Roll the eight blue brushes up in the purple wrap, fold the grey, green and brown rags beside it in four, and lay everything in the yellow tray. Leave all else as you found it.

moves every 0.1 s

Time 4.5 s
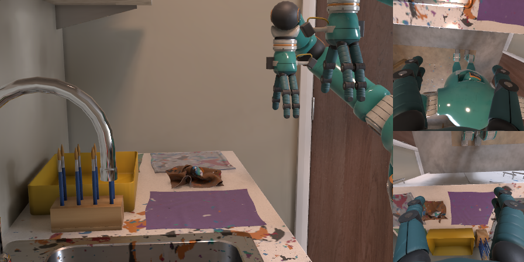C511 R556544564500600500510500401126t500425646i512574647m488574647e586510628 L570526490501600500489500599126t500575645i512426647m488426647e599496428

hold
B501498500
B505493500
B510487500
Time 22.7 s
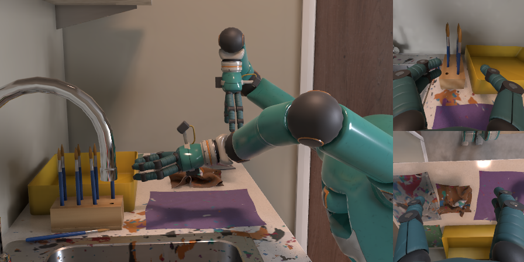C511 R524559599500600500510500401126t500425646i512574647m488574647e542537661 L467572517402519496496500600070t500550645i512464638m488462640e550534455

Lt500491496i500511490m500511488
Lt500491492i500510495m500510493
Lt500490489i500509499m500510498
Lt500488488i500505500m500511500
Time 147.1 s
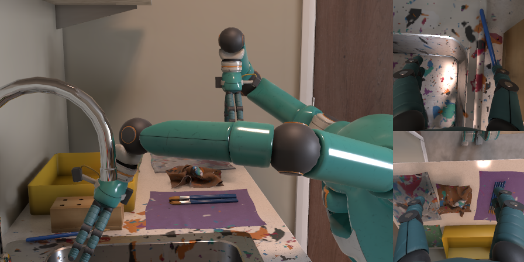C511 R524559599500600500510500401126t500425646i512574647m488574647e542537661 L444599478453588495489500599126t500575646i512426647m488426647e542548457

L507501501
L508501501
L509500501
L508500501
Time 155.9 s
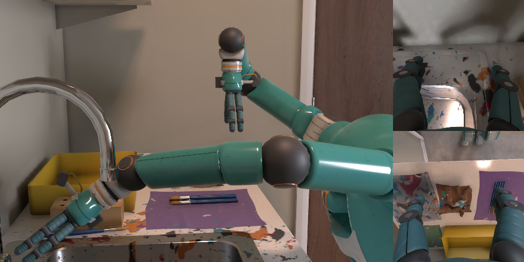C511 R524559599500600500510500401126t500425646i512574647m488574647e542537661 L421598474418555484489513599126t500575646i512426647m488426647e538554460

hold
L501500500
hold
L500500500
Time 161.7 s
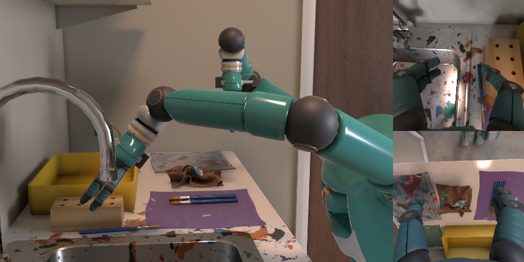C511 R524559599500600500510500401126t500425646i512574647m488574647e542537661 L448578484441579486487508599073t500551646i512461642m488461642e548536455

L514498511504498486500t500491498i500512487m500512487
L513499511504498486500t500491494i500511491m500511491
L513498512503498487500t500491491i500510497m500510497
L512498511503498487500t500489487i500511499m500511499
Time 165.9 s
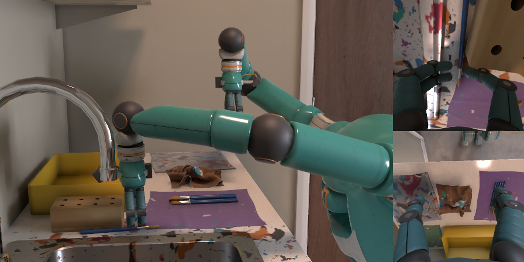C511 R524559599500600500510500401126t500425646i512574647m488574647e542537661 L466600502503600501479500598020t500519630i512482631m488482631e534547477

L498505502
L499505501500501500500
L499505500
L499505500
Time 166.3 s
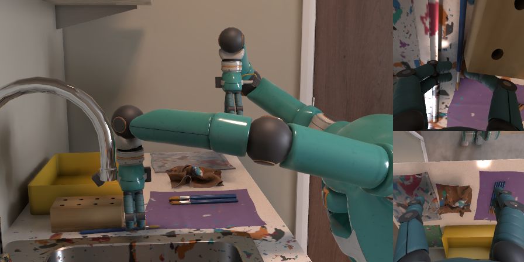C511 R524559599500600500510500401126t500425646i512574647m488574647e542537661 L465602503503600501480500598020t500519630i512482631m488482631e534548477

L500504500
L500503500
L500503500
L500504500
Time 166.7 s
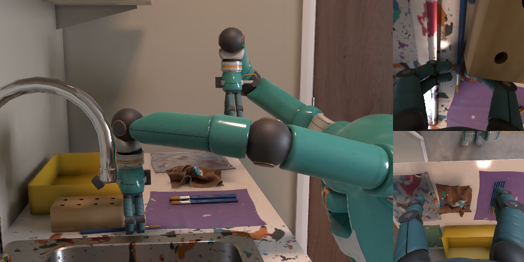C511 R524559599500600500510500401126t500425646i512574647m488574647e542537661 L465604503503600501480500598020t500519630i512482631m488482631e533549477

L500503500
L500503500
L500500500
Lt500501500
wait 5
L500501500
hold
L500502500
hold
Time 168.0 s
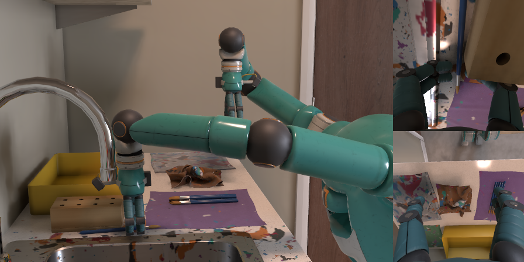C511 R524559599500600500510500401126t500425646i512574647m488574647e542536661 L465605503503600501480500598020t500519629i512482630m488482630e533549477

Lt500499500i500500501
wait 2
Lt500495500i500504500m500505500
hold
Li500504500m500505500
Lt500497501i500504501m500505501
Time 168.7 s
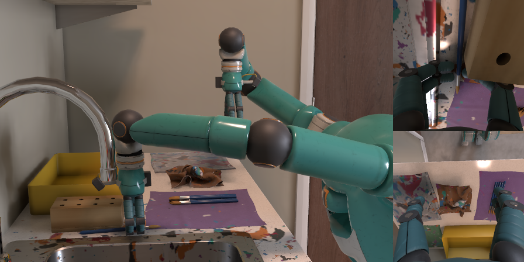C511 R524559599500600500510500401126t500425646i512574647m488574647e542537661 L465605503503600501480500598012t500514629i512485630m488486630e533549477

Li500504501
Lt500497500i500504500m500505500
Lt500496500i500505500m500505500
Lt500499500i500505500m500505500
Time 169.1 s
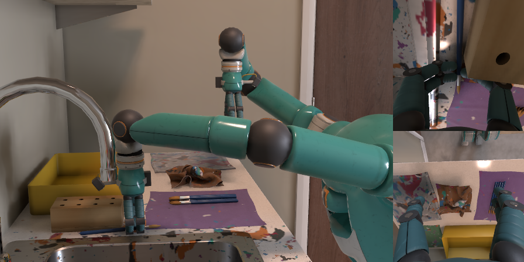C511 R524559599500600500510500401126t500425646i512574647m488574647e542537661 L465604503503600501480500598004t500512630i512490630m488491631e533549477

Li500500499m500501499
L500502500t500498498i500501499m500501498
L500501500
Lm500502499
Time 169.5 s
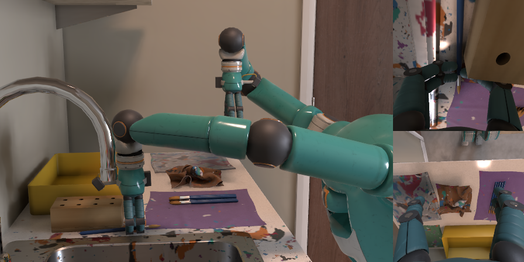C511 R524559599500600500510500401126t500425646i512574647m488574647e542537661 L465605503503600501480500598004t500511629i512490630m488491630e533549477

L500501500m500503499
Lt500498499
hold
L500502500
hold
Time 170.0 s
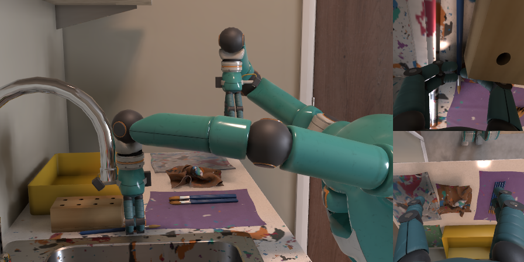C511 R524559599500600500510500401126t500425646i512574647m488574647e542536661 L465605503503600501480500598003t500511629i512490630m488492630e533549476

hold
L500500500
L500498499
L500496499
L500494500
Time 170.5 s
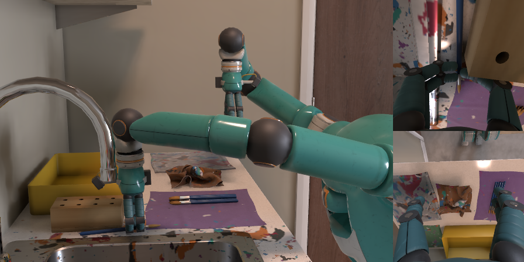C511 R524559599500600500510500401126t500425646i512574647m488574647e542537661 L465603503503600501480500598003t500511629i512490630m488492630e534549477

L500495500
L500496500
hold
hold
hold
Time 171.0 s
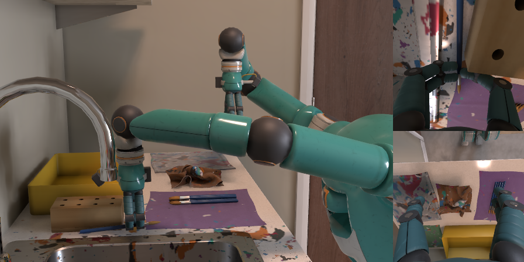C511 R524559599500600500510500401126t500425646i512574647m488574647e542537661 L465602503503600501480500598003t500511629i512491630m488492630e534548477

L501498500
L502497500499501501500
L503495499499501502500i500502499
L504495499500501503500
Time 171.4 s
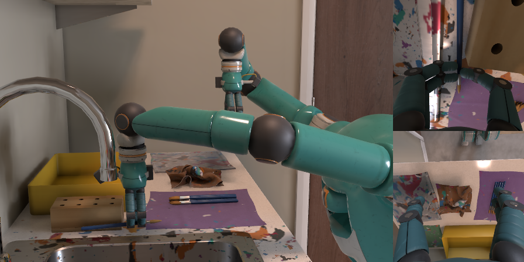C511 R524559599500600500510500401126t500425646i512574647m488574647e542537661 L466601503501600500481500598003t500511629i512491630m488492630e535547475

L505495500500501502500
L506495500500501502500
L508496501
L512497501
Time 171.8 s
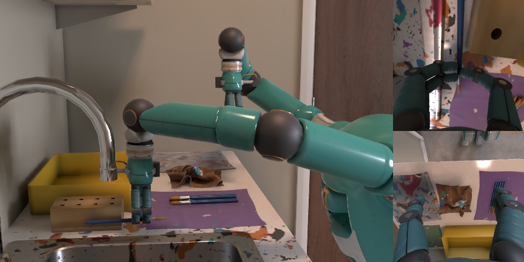C511 R524559599500600500510500401126t500425646i512574647m488574647e542537661 L469599503498600500482500598003t500511629i512491630m488492630e537544470

L516498502500501500500
L518498503
L519498503500501500500
L520499503
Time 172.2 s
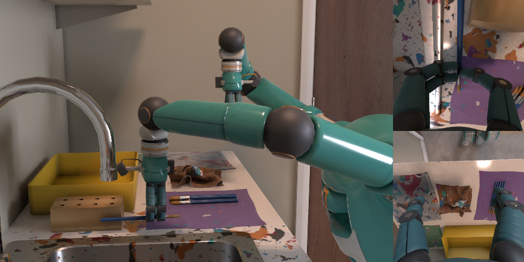C511 R524559599500600500510500401126t500425646i512574647m488574647e542537661 L477598504498600500484500599003t500511629i512491630m488492630e541542464

L521499503500501500500
L521498503
L521498503
L521498503500501500500
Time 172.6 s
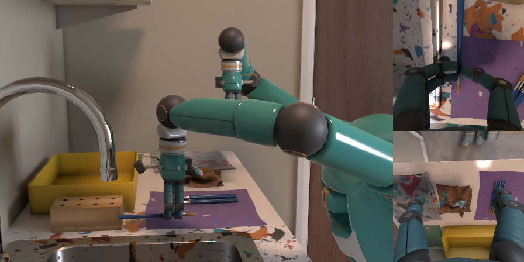C511 R524559599500600500510500401126t500425646i512574647m488574647e542537661 L487597505497600499485500599003t500511629i512491630m488492630e545540458

L520499503e510492491
L518498504
L517498507
L515498511500501499500
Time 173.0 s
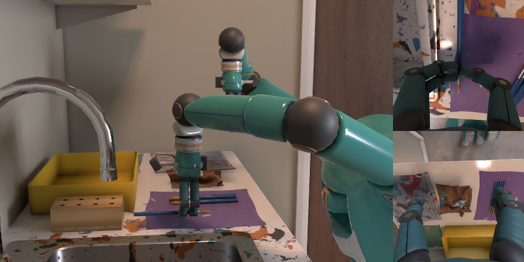C511 R524559599500600500510500401126t500425646i512574647m488574647e542537661 L495596508497600499486500599003t500511629i512491630m488492630e548537455

L514498514
L514497517500501500500
L513497519
L513497520500501500500
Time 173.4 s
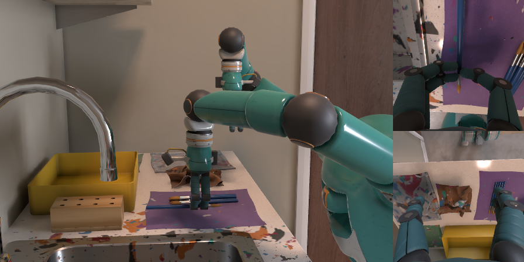C511 R524559599500600500510500401126t500425646i512574647m488574647e542537661 L501595516497600499487500599003t500511629i512491630m488492630e548535457

L513498521
L512497522
L511497522
L511498522501501500500
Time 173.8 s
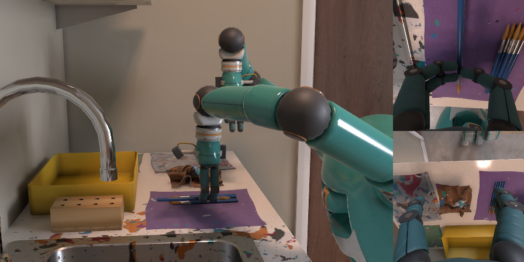C511 R524559599500600500510500401126t500425646i512574647m488574647e542537661 L506594525497600499488500599003t500511629i512491630m488492630e547533461

L510498522
L509498522500501500500e496493516
L508498521e497493516
L507499520e496496515
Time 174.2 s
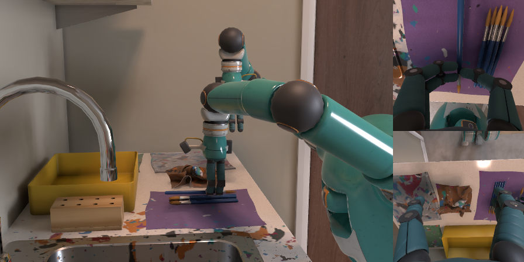C511 R524559599500600500510500401126t500425646i512574647m488574647e542537661 L510593535497600499489500599003t500511629i512491630m488492630e545531468

L504500519e495498515
L502500519
L501502519
L500502519
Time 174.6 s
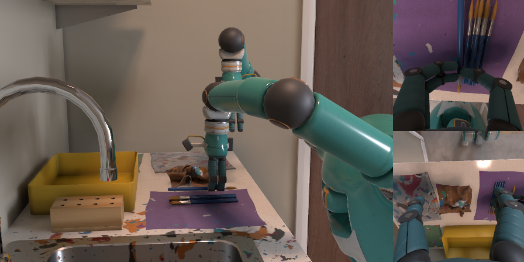C511 R524559599500600500510500401126t500425646i512574647m488574647e542536661 L510594543497600499489500599003t500511629i512491630m488492630e543530475

L500502518
L500502517
L500503514
L500503511
